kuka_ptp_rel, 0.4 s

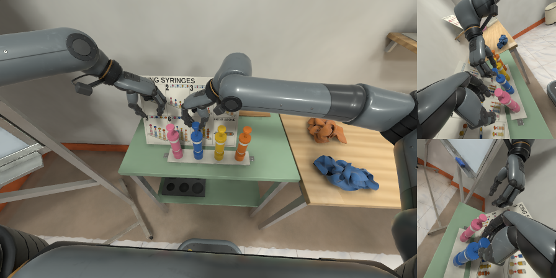R joints 76 52 -69 120 80 -53 16, 487 66 215, -1 2 -100, 33 94 1, 21, tips 17 28 123, 25 65 125, 6 65 124, -14 43 57. L joints 87 97 -80 124 126 -52 -34, 494 211 254, 0 0 -100, -35 94 0, 34, tips 17 -21 124, 26 -72 124, 6 -72 125, -13 -40 66. Torso joints 650. Base. Camera 125 4 598, 61 3 -79, 5 -100 0

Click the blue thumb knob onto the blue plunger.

R: PTP_REL {A1 -0.66, A2 -0.33, A3 -0.58, A4 -0.25, A5 -0.98, A6 0.54, A7 -0.04}
R: GRIP(6.1)
L: PTP_REL {A1 0.01, A2 -0.05, A3 -0.01, A4 -0.03, A5 -0.03, A6 0.00, A7 0.04}
L: GRIP(34.1)
